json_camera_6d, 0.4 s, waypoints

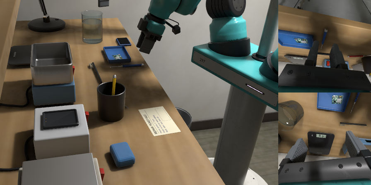R -150 -330 1140, -5 86 50, 54 45 -71, 94. L 17 -160 1142, -38 84 38, 26 49 -83, 30. Camera 1358, 5 -86 -50
{"right": {"position": [-0.150, -0.330, 1.140], "rotation": [0.838, -0.238, 0.491, 0.543, 0.445, -0.712], "gripper": 0.094}, "left": {"position": [0.017, -0.160, 1.142], "rotation": [0.888, 0.219, 0.404, 0.257, 0.492, -0.832], "gripper": 0.030}}

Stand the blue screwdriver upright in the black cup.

{"right": {"position": [-0.150, -0.330, 1.140], "rotation": [0.838, -0.238, 0.491, 0.543, 0.445, -0.712], "gripper": 0.094}, "left": {"position": [-0.001, -0.114, 1.163], "rotation": [0.721, 0.476, 0.504, 0.252, 0.498, -0.830], "gripper": 0.030}}
